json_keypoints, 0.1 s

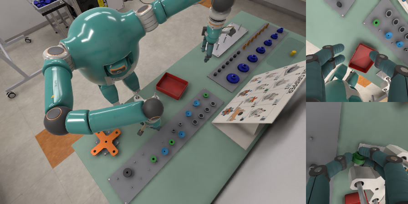R 492 -49 69, -20 -3 -98, -89 -41 19, 15, tips 0 -16 145, 12 11 144, -12 21 147. L 422 333 235, 0 1 -100, 72 -69 0, 46, tips 0 32 145, 12 -31 147, -12 -31 147. Base. Camera 745 -158 756, -43 25 -87, 57 82 -5
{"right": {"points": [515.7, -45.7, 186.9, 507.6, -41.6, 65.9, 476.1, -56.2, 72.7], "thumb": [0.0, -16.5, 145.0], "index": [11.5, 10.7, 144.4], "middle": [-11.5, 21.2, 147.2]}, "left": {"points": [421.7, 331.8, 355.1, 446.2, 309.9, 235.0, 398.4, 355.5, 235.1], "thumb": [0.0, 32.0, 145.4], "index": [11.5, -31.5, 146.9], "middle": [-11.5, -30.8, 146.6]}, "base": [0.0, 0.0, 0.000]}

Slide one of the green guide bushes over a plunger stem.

{"right": {"points": [515.9, -45.7, 222.8, 500.9, -44.7, 103.3, 482.7, -53.2, 107.3], "thumb": [0.0, -8.9, 141.8], "index": [11.5, 11.4, 144.4], "middle": [-11.5, 8.6, 143.2]}, "left": {"points": [424.4, 328.1, 357.1, 446.9, 305.2, 237.4, 402.8, 348.1, 236.7], "thumb": [0.0, 31.0, 145.4], "index": [11.5, -29.5, 146.9], "middle": [-11.5, -29.9, 146.6]}, "base": [0.2, 0.0, 0.000]}
